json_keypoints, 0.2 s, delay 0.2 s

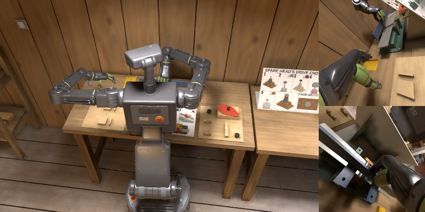R 445 -56 166, 8 14 -99, -100 3 -8, 2, tips 16 39 123, 21 56 126, 4 56 126, -13 56 122, -31 80 112. L 402 349 168, 13 -22 -97, -48 84 -26, 89, tips 16 6 124, 21 -99 125, 4 -99 125, -13 -99 121, -27 -98 106. Base. Camera -1079 -141 1501, 69 6 -72, 5 -100 -3
{"right": {"points": [435.6, -73.0, 284.0, 456.1, -56.3, 166.4, 434.1, -55.6, 164.7], "thumb": [16.2, 38.8, 123.3], "index": [21.3, 56.1, 125.7], "middle": [4.0, 55.7, 125.8], "ring": [-12.6, 56.4, 122.1], "little": [-31.3, 79.6, 111.6]}, "left": {"points": [385.9, 376.3, 283.6, 375.4, 395.0, 153.5, 428.2, 303.8, 181.9], "thumb": [15.6, 5.6, 124.1], "index": [21.2, -98.8, 125.4], "middle": [4.0, -98.5, 125.1], "ring": [-12.6, -99.3, 121.4], "little": [-27.2, -97.6, 105.8]}, "base": [0.0, 0.0, 0.000]}

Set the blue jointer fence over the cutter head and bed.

{"right": {"points": [435.1, -73.3, 274.2, 454.5, -56.7, 156.6, 434.6, -56.0, 155.1], "thumb": [19.9, 70.9, 106.3], "index": [19.4, 34.2, 115.4], "middle": [4.6, 45.3, 120.5], "ring": [-12.6, 56.2, 122.0], "little": [-31.4, 79.5, 111.7]}, "left": {"points": [385.5, 376.3, 283.8, 374.9, 395.2, 153.7, 427.8, 303.8, 182.1], "thumb": [15.7, 5.4, 124.7], "index": [21.3, -99.2, 125.2], "middle": [3.9, -98.7, 125.5], "ring": [-12.8, -100.1, 121.6], "little": [-27.6, -99.2, 105.0]}}
